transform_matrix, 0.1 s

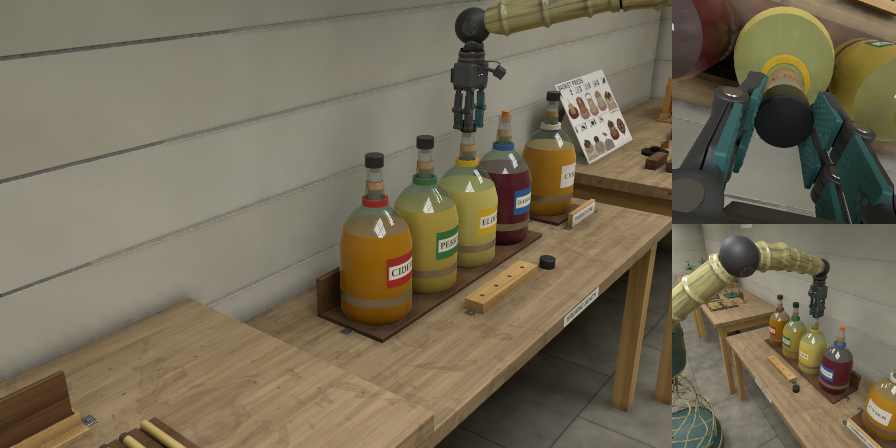R 872 -278 386, 1 0 -100, -9 100 0, 37. Base. Camera -131 1107 770, 69 -63 -36, -68 -73 -3
matrix: -0.996 -0.089 0.006 0.872 -0.089 0.996 0.005 -0.278 -0.007 0.004 -1.000 0.386; gripper: 0.037
base: 0.000 0.000 0.000

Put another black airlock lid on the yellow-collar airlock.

matrix: -0.996 -0.089 0.007 0.872 -0.089 0.996 0.004 -0.278 -0.007 0.003 -1.000 0.385; gripper: 0.052
